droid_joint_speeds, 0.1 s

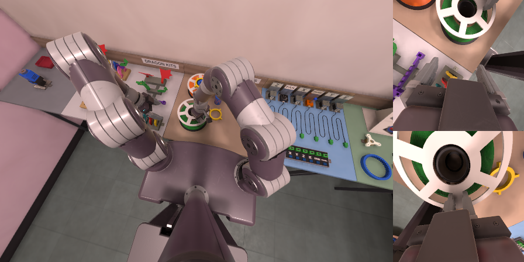R joints -41 35 31 91 0 23 -11, 355 67 100, 0 0 -100, 78 -62 0, 21. L joints 44 12 48 101 43 42 -147, 323 302 167, 17 -47 -87, -91 -41 4, 94. Torso joints 793. Base. Camera -4 14 823, 35 7 -93, 21 -98 0

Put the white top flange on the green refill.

[0.01, 0.09, 0.04, -0.04, 0.00, -0.10, -0.01, 1.00, 0.00, 0.00, 0.00, 0.00, 0.00, 0.00, 0.00, 0.00, 0.000, 0.000, 0.000, 0.00]
